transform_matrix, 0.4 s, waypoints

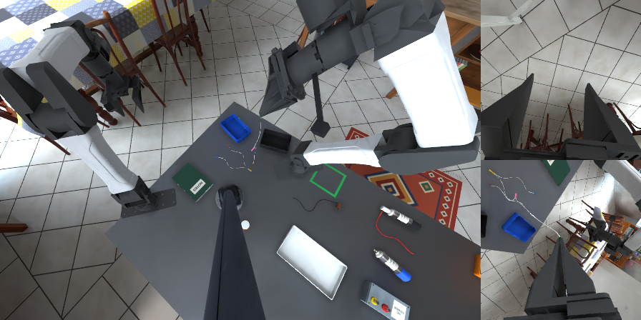R 128 -129 311, 22 66 -72, -18 75 63, 2. L 399 297 116, -3 -5 -100, 5 100 -5, 75. Camera -104 -14 621, 38 -9 -92, -24 -97 0
right matrix: -0.959 -0.182 0.219 0.128 0.007 0.752 0.659 -0.129 -0.285 0.633 -0.720 0.311; gripper: 0.002
left matrix: -0.998 0.050 -0.031 0.399 0.051 0.998 -0.045 0.297 0.029 -0.047 -0.998 0.116; gripper: 0.075

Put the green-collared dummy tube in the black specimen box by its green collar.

right matrix: -0.878 -0.113 0.465 0.158 0.107 0.900 0.422 -0.216 -0.466 0.420 -0.778 0.241; gripper: 0.000
left matrix: -0.998 0.051 -0.031 0.399 0.052 0.998 -0.045 0.297 0.029 -0.047 -0.998 0.116
